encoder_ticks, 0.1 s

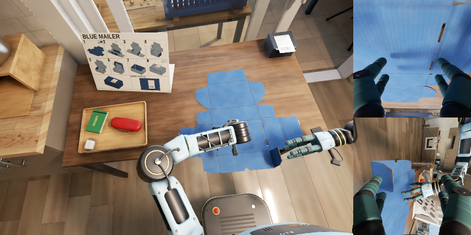R joints -1 49 0 121 118 -80 -65, 355 -138 127, -9 94 -34, -3 34 94, 109, tips 18 -63 132, 19 62 132, -19 62 132, -19 -62 132. L joints 104 28 -114 109 76 -66 -6, 486 61 40, 34 -2 -94, 3 100 -1, 92, tips 19 53 132, 19 -55 132, -19 -55 131, -19 55 131. Torso joints 590. Base. Camera 228 236 859, 41 5 -91, -11 -99 -10
2041,2610,2048,3428,3389,1141,1305,109,18,-63,132,19,62,132,-19,62,132,-19,-62,132,3233,2364,754,3289,2910,1298,1980,92,19,53,132,19,-55,132,-19,-55,131,-19,55,131,590,0,0,2048

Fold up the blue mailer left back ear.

2179,2684,1991,3479,3280,1162,1438,112,18,-65,131,19,66,131,-19,66,132,-19,-66,131,3250,2553,767,3333,2955,1354,1837,80,19,50,132,19,-46,132,-19,-45,131,-19,46,131,591,0,0,2048
